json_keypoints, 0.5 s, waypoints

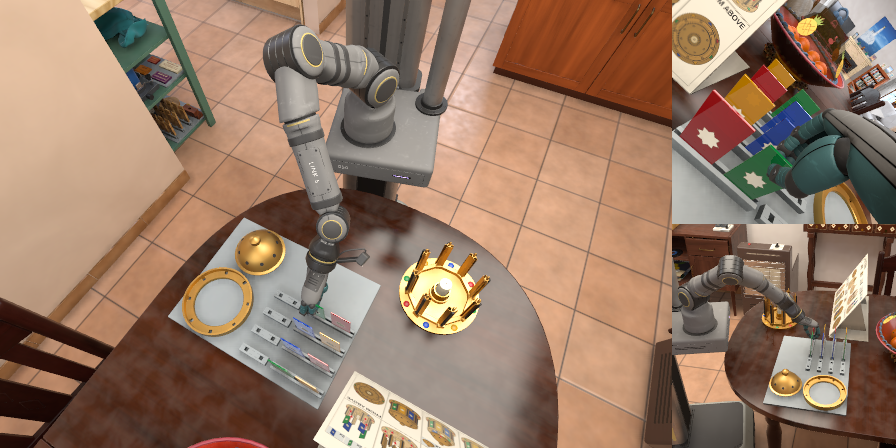R 547 -27 106, 7 -2 -100, 96 -27 7, 0, tips 13 35 102, 17 47 103, 3 48 104. Base. Camera 776 93 918, -48 -13 -87, -22 97 -2
{"arm": {"points": [538.9, -24.8, 226.2, 537.2, -24.3, 105.8, 556.8, -29.9, 107.2], "thumb": [13.4, 34.8, 101.9], "index": [17.2, 47.2, 103.4], "middle": [3.4, 48.4, 103.8]}, "base": [0.0, 0.0, 0.000]}

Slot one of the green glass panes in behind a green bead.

{"arm": {"points": [539.1, -24.9, 225.0, 534.2, -23.4, 104.4, 559.9, -30.7, 106.2], "thumb": [13.3, 31.5, 103.3], "index": [17.3, 49.1, 104.5], "middle": [3.4, 50.3, 104.6]}}
